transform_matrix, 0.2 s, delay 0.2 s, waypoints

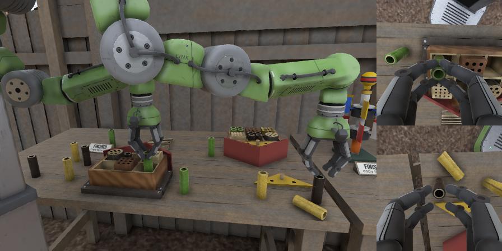R 466 -514 106, 0 0 -100, -40 92 0, 22, tips 18 -19 147, 18 19 146, -18 19 146, -18 -19 146. L 273 -60 127, 2 1 -100, -41 91 0, 1, tips 19 7 146, 18 -10 146, -18 -8 146, -18 6 147. Base. Camera -198 -526 404, 80 53 -29, 55 -84 -2
right matrix: -0.915 -0.402 0.000 0.466 -0.402 0.915 0.002 -0.514 -0.001 0.002 -1.000 0.106; gripper: 0.022; thumb: 0.018 -0.019 0.147; index: 0.018 0.019 0.146; middle: -0.018 0.019 0.146; ring: -0.018 -0.019 0.146
left matrix: -0.914 -0.405 0.020 0.273 -0.405 0.914 0.012 -0.060 -0.023 0.003 -1.000 0.127; gripper: 0.001; thumb: 0.019 0.007 0.146; index: 0.018 -0.010 0.146; middle: -0.018 -0.008 0.146; ring: -0.018 0.006 0.147
base: 0.000 0.000 0.000

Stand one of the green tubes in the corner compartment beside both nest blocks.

right matrix: -0.916 -0.402 0.003 0.466 -0.402 0.916 0.001 -0.514 -0.003 0.000 -1.000 0.106; index: 0.018 0.019 0.147
left matrix: -0.914 -0.405 0.021 0.272 -0.405 0.914 0.010 -0.063 -0.023 0.000 -1.000 0.091; gripper: 0.000; thumb: 0.018 0.008 0.146; index: 0.018 -0.008 0.145; middle: -0.018 -0.007 0.145; ring: -0.018 0.005 0.146
base: -0.001 0.000 0.000
